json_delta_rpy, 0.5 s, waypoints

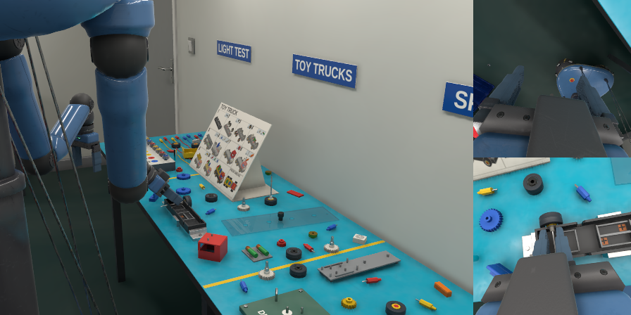R 520 44 39, 61 -35 -71, -50 -87 0, 15. L 448 400 105, 0 0 -100, 0 -100 0, 94. Base. Camera -587 -959 668, 78 54 -31, 57 -82 1

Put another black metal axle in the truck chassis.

{"right": {"position": {"x": 2.2, "y": 0.9, "z": 73.9}, "rotation": {"roll": -0.2, "pitch": 0.0, "yaw": 0.0}}, "left": {"position": {"x": 0.1, "y": -0.2, "z": 0.2}}, "base": {"forward": 0.1, "left": -0.1, "turn_left": 0.0}}
